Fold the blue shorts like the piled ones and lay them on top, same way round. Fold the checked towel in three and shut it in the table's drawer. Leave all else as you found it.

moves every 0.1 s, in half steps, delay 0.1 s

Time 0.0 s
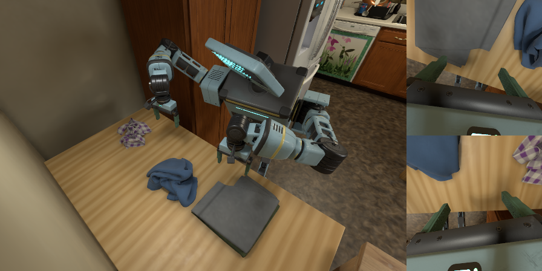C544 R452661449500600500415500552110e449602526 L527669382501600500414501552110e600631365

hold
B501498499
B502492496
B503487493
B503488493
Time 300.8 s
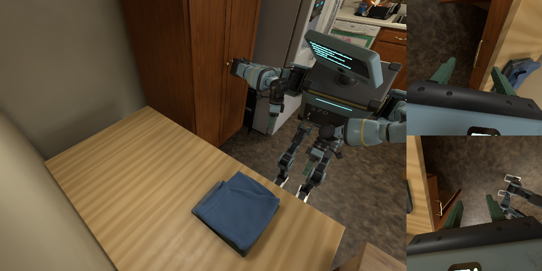C544 R586678460497599487528514595049e550632534 L620703398461581456447441439077e692617382

L538450504509500491500e549478488
L536446501509500491500e551490484
L537446499509500491500e555496482
L539446495509500491500e553496485
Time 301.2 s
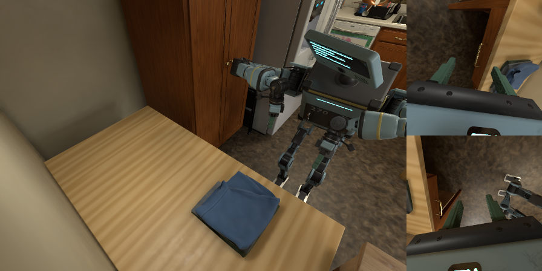C544 R586678460497599487528514595049e550631534 L628691400466586462443449436077e703614378

L537446495509500491500e551504484
L528458494508500493500e540504489
L519470494505500496500e527498496
L509482496
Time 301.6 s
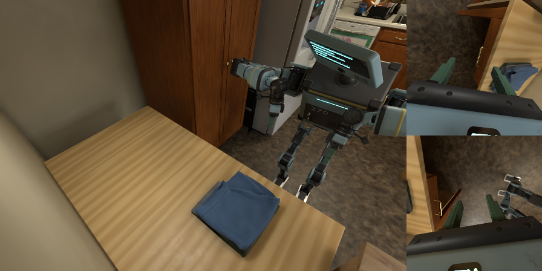C544 R586678460497599487528514595049e550632534 L636680399471590468440457432077e714614375

L503496499
hold
hold
hold
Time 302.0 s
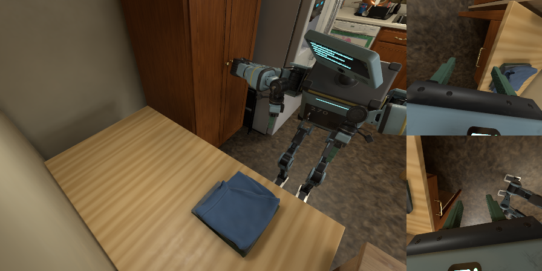C544 R586678460497599487528514595049e550632534 L637678399472591468440458432077e716614375

hold
hold
hold
hold
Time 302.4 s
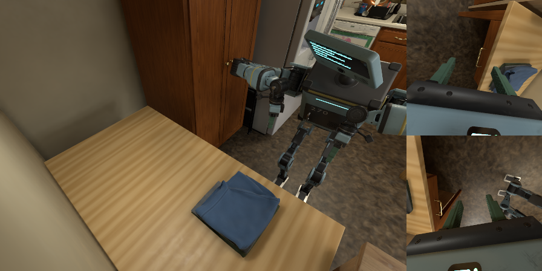C544 R586678460497599487528514595049e550632534 L637678399472591468440458432077e716614375

hold
hold
hold
hold
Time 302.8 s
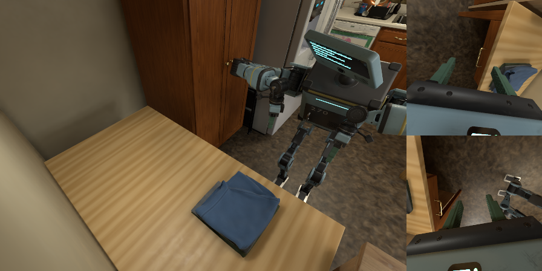C544 R586678460497599487528514595049e550632534 L637678399472591468440458432077e716614375

done
